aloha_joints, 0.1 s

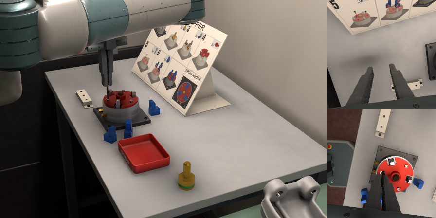R joints 88 -4 -101 95 -93 79 -165, 476 157 140, 0 0 -100, 100 -10 0, 4. L joints 66 52 -66 93 76 -95 -158, 629 379 147, 0 0 -100, -27 -96 0, 39. Torso joints 833. Base. Camera -148 -961 735, 53 70 -48, 80 -60 1
[1.155, 0.905, -1.150, 1.630, 1.322, -1.666, -2.754, 0.31, 1.534, -0.074, -1.767, 1.657, -1.627, 1.381, -2.876, 0.03, 0.833, 0.000, 0.000, 0.000]

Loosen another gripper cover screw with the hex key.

[1.155, 0.905, -1.149, 1.630, 1.322, -1.666, -2.754, 0.31, 1.535, -0.072, -1.755, 1.661, -1.629, 1.394, -2.513, 0.00, 0.833, 0.000, 0.000, 0.000]
